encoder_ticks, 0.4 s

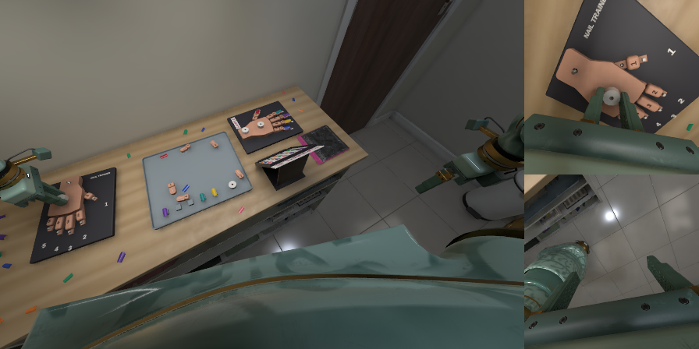R joints -47 56 57 124 115 -123 46, 236 -523 132, 0 0 -100, 0 -100 0, 110. L joints 69 71 -79 75 110 -86 147, 454 543 55, 0 1 -100, -88 -48 0, 26. Torso joints 329. Base. Camera 134 -14 548, 48 -10 -87, -21 -98 0
1518,2682,2696,3454,3359,650,2574,110,2835,2859,1146,2899,3300,1068,3726,26,329,0,0,2048

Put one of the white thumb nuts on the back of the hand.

1518,2682,2695,3454,3359,650,2575,110,2828,2855,1145,2894,3296,1078,3721,0,329,0,0,2048
